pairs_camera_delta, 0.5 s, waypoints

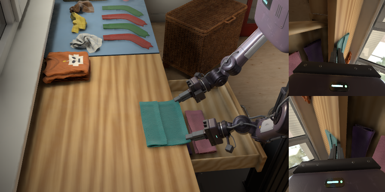R 146 19 1432, -87 49 3, 39 66 64, 3. L 176 165 1263, -92 27 29, -40 -66 -64, 3. Base. Camera 1717, 3 -76 -65

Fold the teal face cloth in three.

R: position x=-13 y=-22 z=-22 rotation rx=+1.9 ry=+10.2 rz=-12.0 grip=-2 | L: position x=-12 y=-23 z=-21 rotation rx=+2.3 ry=+9.9 rz=-11.7 grip=-3 | base forward=+0 left=+0 turn_left=+0.0
